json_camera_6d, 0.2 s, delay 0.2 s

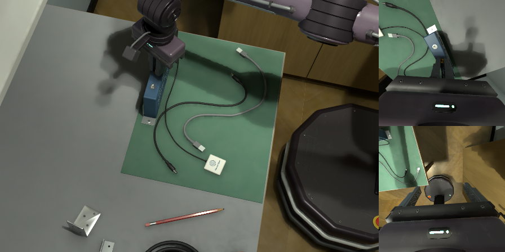R 189 -433 1126, -6 46 88, 26 -85 46, 110. L -72 -131 1128, -8 46 88, -74 -62 26, 8. Camera 1834, 6 -46 -88
{"right": {"position": [0.189, -0.433, 1.126], "rotation": [-0.964, -0.258, 0.071, 0.261, -0.848, 0.462], "gripper": 0.110}, "left": {"position": [-0.072, -0.131, 1.128], "rotation": [-0.663, 0.638, -0.392, -0.745, -0.616, 0.256], "gripper": 0.008}}

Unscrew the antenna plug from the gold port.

{"right": {"position": [0.189, -0.433, 1.126], "rotation": [-0.964, -0.258, 0.070, 0.261, -0.848, 0.462], "gripper": 0.110}, "left": {"position": [-0.073, -0.131, 1.128], "rotation": [0.162, 0.883, -0.441, -0.984, 0.108, -0.144], "gripper": 0.000}}
